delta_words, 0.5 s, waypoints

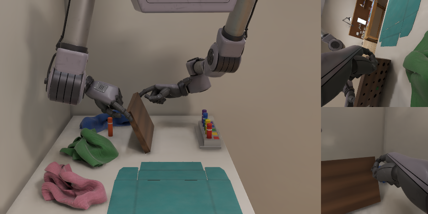R -42 437 1671, -60 70 -37, -75 -34 56, 0, tips 32 78 94, 26 107 122, 5 40 64, -11 38 59, -27 36 54. L -146 411 1435, 40 83 38, -84 16 52, 0, tips 33 -78 94, 26 -107 122, 5 -40 64, -11 -38 59, -27 -36 55. Base. Camera 533, 0 25 97, 100 0 0

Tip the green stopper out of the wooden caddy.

R left 31 down 19 near 6 tipaway 1 ccw 2 tipleft 1t500500500i499490504m500500500r500500500l500500500 L left 29 down 8 away 6 ccw 1 tipleft 9t500500500i499512503m500500500r500500501l500500500 B500500500
